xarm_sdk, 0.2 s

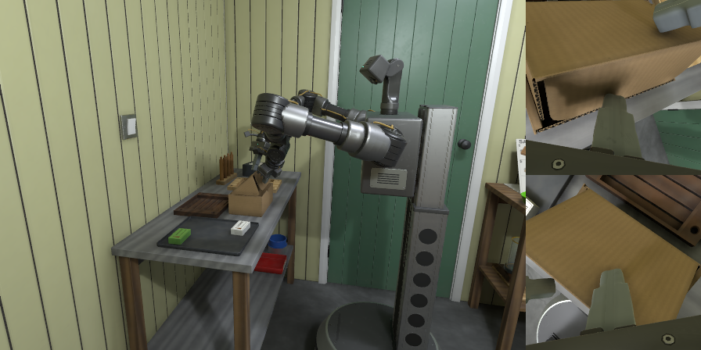R 594 -25 179, 20 39 -90, 78 -62 -10, 0. L 525 41 145, 40 -51 -76, -47 -83 31, 0. Base. Camera 148 1344 522, 28 -93 -25, -96 -29 0
right.set_servo_cartesian([594.4, -25.5, 178.9, -173.9, -25.0, 48.9])
right.set_gripper_position(0)
left.set_servo_cartesian([524.5, 40.7, 144.9, 157.6, -35.0, -16.1])
left.set_gripper_position(0)
base.move(0.0, 0.0, 0.0)

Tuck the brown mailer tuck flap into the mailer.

right.set_servo_cartesian([587.3, -25.6, 170.6, -172.7, -25.1, 46.9])
left.set_servo_cartesian([527.4, 40.7, 130.3, 156.8, -37.7, -14.6])
base.move(0.1, 0.0, 0.0)
